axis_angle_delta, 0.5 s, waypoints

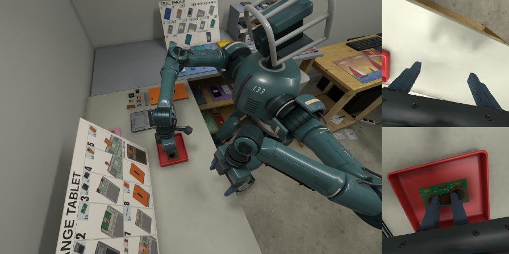R 501 39 869, 0 0 -100, 18 98 0, 21. L 398 270 953, 25 1 -97, 0 100 1, 86. Base. Camera 571 426 1516, -25 -56 -79, -91 42 -1

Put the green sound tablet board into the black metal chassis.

right position: 0.0 0.0 0.0; gripper: 3.2
left position: 0.0 0.0 0.0
base: 0.0 0.0 0.0
